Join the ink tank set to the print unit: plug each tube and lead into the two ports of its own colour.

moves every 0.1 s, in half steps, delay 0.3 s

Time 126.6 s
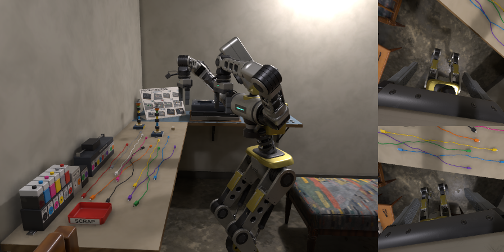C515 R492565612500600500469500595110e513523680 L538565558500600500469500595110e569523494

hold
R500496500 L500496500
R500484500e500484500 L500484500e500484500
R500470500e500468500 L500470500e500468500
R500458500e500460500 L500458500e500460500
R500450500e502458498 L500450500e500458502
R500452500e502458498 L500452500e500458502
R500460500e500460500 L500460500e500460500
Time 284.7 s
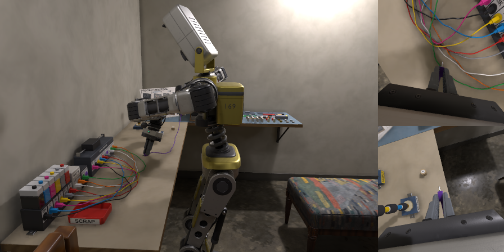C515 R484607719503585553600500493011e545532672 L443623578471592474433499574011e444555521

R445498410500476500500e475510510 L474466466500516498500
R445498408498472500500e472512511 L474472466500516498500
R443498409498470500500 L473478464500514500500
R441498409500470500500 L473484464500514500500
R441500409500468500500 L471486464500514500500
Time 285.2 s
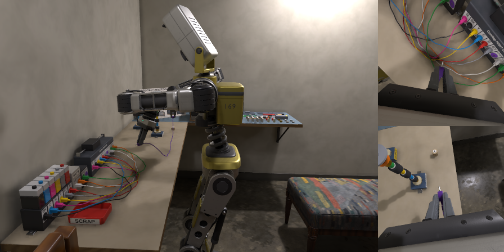C515 R469605694495585553599500511011e539534674 L436609568467592480448500585011e439547508

R441502409500468500500 L471490464498514500500
R443502409500468500500 L471494464498514500500
R441504409500468500500 L469496463500514500500
R439506407498466500500 L469498463500514500500
R439506407498466500500 L469502465500514500500
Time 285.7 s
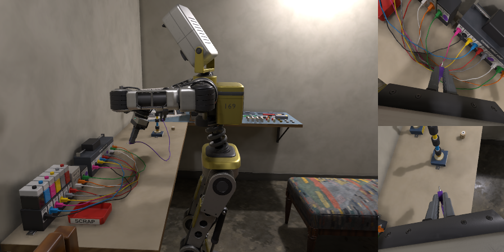C515 R453605668479585549592500540011e522540678 L428605558464592484460500592011e437543495

R440508411500466500500 L469506465500514500500
R440510411500464500500e413524479 L467508463500514500500
R437512410500464500500 L465512465500514500500
R436514412500464500500 L465516465500514500500
R438520413500464500500 L463522466500516500500
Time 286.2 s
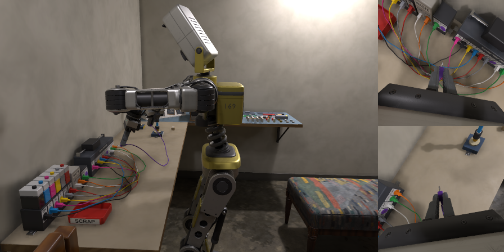C515 R436607643465585539574500567011e499548675 L419606548462592489473500596011e437541482

R438522415498464500500 L462526468500516500500
R437528420498464500500 L462532470500516500500
R436534426500464502500 L458538471500516502500
R438544434500464502500 L457548475500518500500
R440552446498462500500 L456554481500518500500
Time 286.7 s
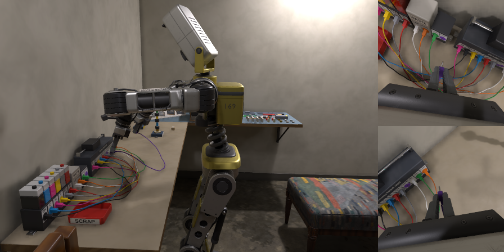C515 R419612618454585525547500588011e478555665 L409611539461592495488500599011e440543471

R444562461498464500500 L457564487500514500500
R449566477500466500500 L456568494500510500500
R457560489500476500500 L461560499500506500500
R467548500498486500500 L468546502
R474526503 L474526503
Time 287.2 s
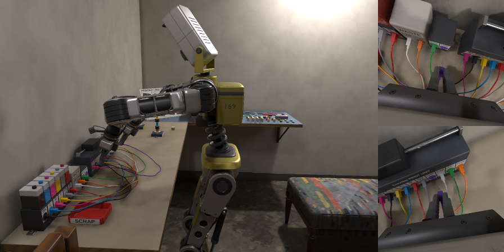C515 R402626603448585508514500599011e469561656 L397627533461592501503500600011e441551470

R480510503 L480508502
R488502502 L490500500
L496500501
hold
hold
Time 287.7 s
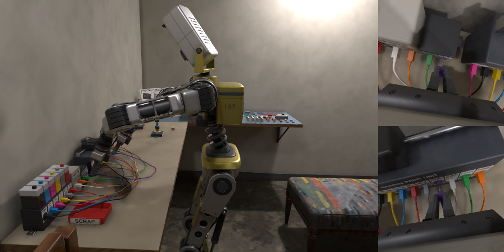C515 R394635602447585502504500600011e467564653 L389635533461592502505500600011e440555474

R498498500 L500498500
R496498501502500502500 L498498498
R492500501 L494498499
R488502500 L488498500
R482500501 L482500501
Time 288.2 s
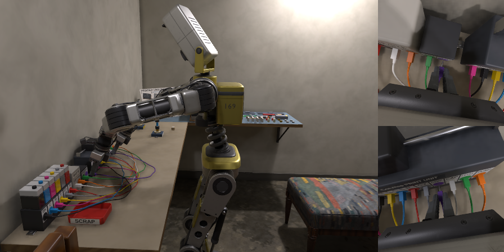C515 R393635602447585503504500600011e467564653 L389635533461592502505500600011e440555474

R478498502 L478500502500500502500
R474498503 L474500501
R472498501501502504500 L470500501501500504500
R468498502499500508500 L466500502501500508500
R466498502499500508500 L466498502
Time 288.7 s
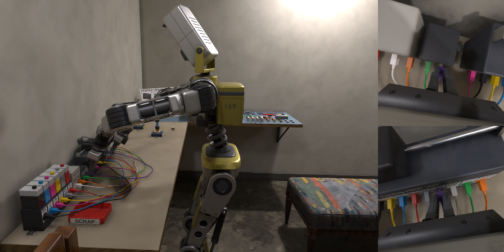C515 R390635603448585503504499600011e465564651 L386635533462592502505500600011e440555476

R462498503499500508500 L462498503501500508500
R458498503 L458498501502500510500
R458498503500500510500 L456498502
hold
hold
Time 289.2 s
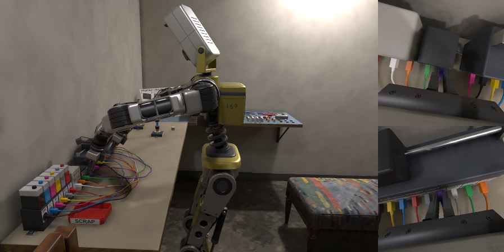C515 R389635603447585503505499600011e464564649 L385635534461592501505501600011e440556477

R470498501499500508500 L470498501501500508500
R484498501501500506500 L484498501501500506500
R494498501500500502500 L494500499501500504500
R502498502 L504500499500500502500
R504500501500500500500 L504500499500500500500
L504498499
